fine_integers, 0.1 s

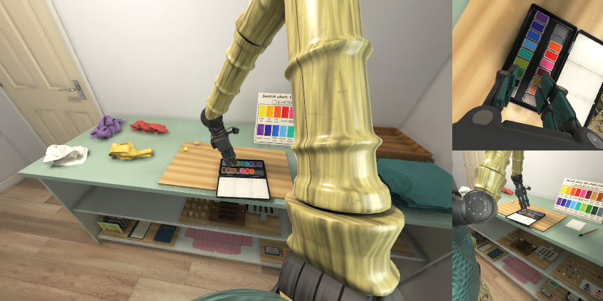R 577 -469 74, -19 -28 -94, -82 57 -1, 42. Base. Head -40 36. Camera 118 -57 571, 62 -52 -59, -64 -77 0
57688,-46950,7419,13105,-25040,2389,4193,0,0,0,-6972,6278

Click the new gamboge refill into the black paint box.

63104,-47079,7681,15950,-23533,2878,4397,0,0,4,-6969,6278
